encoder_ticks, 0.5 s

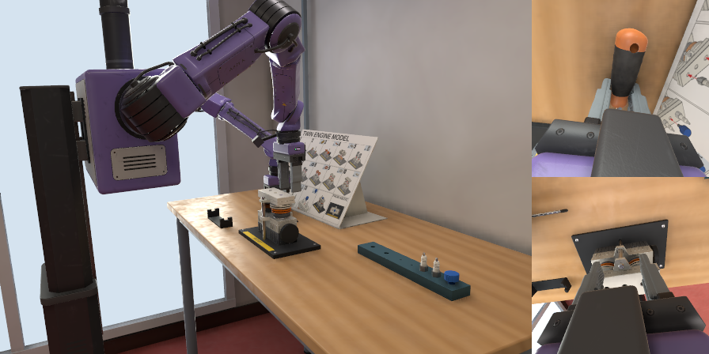R joints 127 5 44 97 -32 -62 78, 472 -21 154, 0 -1 -100, 1 -100 1, 56. L joints 100 29 46 81 -56 -63 147, 556 206 18, 0 0 -100, 100 -4 0, 29. Torso joints 796. Base. Camera -106 -1070 416, 43 88 -19, 90 -44 -4
3489,2110,2551,3147,1681,1337,2931,56,3186,2382,2573,2970,1416,1331,3722,29,796,0,0,2048

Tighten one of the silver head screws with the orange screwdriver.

3549,2188,2639,3263,1538,1201,2581,56,3323,2381,2613,3183,1306,1218,3512,19,796,0,0,2048
